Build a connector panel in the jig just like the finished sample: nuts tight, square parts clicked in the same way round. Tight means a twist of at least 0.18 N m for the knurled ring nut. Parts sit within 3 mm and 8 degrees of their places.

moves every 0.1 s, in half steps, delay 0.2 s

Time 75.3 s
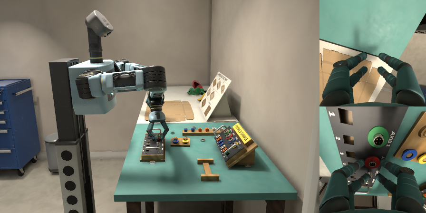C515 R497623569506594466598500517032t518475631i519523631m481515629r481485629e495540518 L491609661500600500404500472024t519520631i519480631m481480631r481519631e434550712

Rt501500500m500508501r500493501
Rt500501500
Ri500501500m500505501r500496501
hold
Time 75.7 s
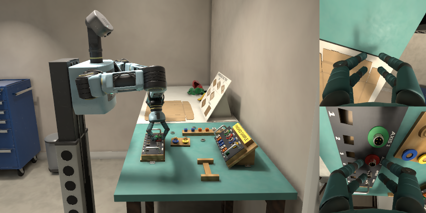C515 R497623569506594466598500518037t519473631i519526631m481522630r481478630e495540518 L491609661500600500404500472024t519520631i519480631m481480631r481519631e434550712

R498496498
R498492498
R498482498r500499500
R498472498t500499500m500501500
R494466498r500498500
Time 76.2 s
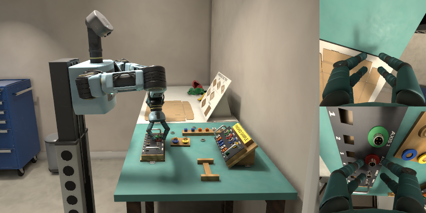C515 R497623569506594466598500517037t518474631i519527631m481525630r481475630e495540518 L491609661500600500404500472024t519520631i519480631m481480631r481519631e434550712

R486466495m500502501r500498501
R476474493
R468486491
R466494491
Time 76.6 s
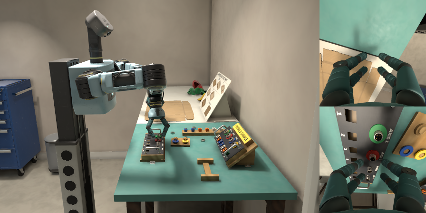C515 R496618569506594467598500518038t518473631i519527631m481526631r481474630e495538517 L491609661500600500404500472024t519520631i519480631m481480631r481519631e434550712

R470498491
R478502491
R488506492
R494508492
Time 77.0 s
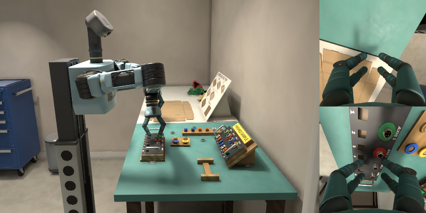C515 R492616568507594467598499518038t519473631i519527631m481527631r481473631e494537515 L491609661500600500404500472024t519520631i519480631m481480631r481519631e434550712

R498510490
R499508488
R501508486
R501506486
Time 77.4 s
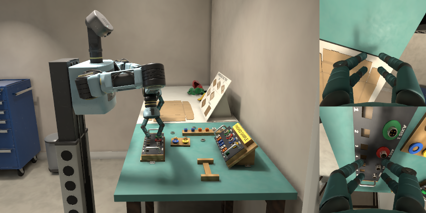C515 R491618567506594466598500517038t519473631i519527631m481527631r481473631e494538515 L491609661500600500404500472024t519520631i519480631m481480631r481519631e434550712

R499504488
R500500492
R504498496
R510494504
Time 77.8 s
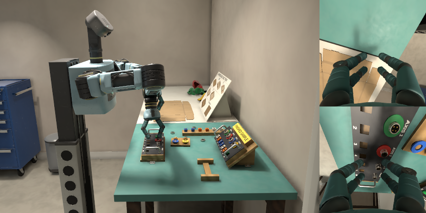C515 R491619565506594466598500517038t519473631i519527631m481527631r481473631e494538513 L491609660500600500404500472024t519520631i519480631m481480631r481519631e434550712

R516492511
R519490515
R523488517
R521490517
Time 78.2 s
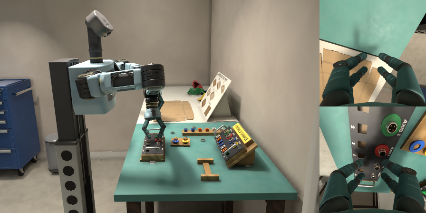C515 R492618566506594466598500517038t519473631i519527631m481527631r481473631e494538513 L491609660500600500404500472024t519520631i519480631m481480631r481519631e434550712

R517492513
R512494508
hold
hold
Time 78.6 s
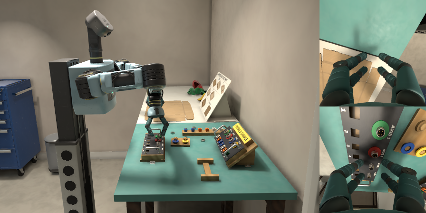C515 R496617568506594466598500517038t519473631i519527631m481527631r481473631e494538516 L491609661500600500404500472024t519520631i519480631m481480631r481519631e434550712

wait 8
Rt500498500i500502500m500502500r500498500
R500496498500504500500
R504492498502510500500
R510490500504526500500e500496500
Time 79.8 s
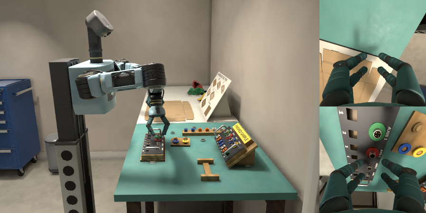C515 R497616569506594466598500517039t519472631i519528631m481528631r481472631e494538516 L491609661500600500404500472024t519520631i519480631m481480631r481519631e434550712

R518490503506544500500e500500498
R528492505508564500500e500504494
R536496508510580498500
R542504510512590497500
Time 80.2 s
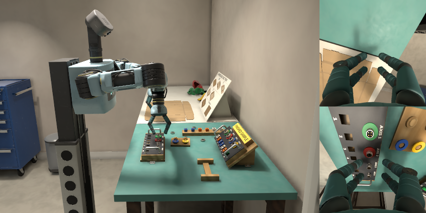C515 R499615570500595468600500501041t519471631i519529631m481529631r481471631e494537516 L491609660500600500404500472024t519520631i519480631m481480631r481519631e434549712

R543512514512594495500
R545522516512596493500
R543532516510596490500e500522494
R541538516510590490500
